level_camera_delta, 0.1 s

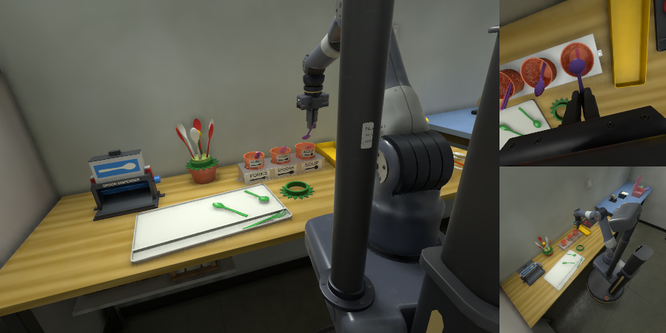R 219 270 987, -2 100 7, 97 1 25, 9. Base. Camera 468, -4 39 92, 100 9 0

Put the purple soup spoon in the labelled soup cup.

R499503502498500499499
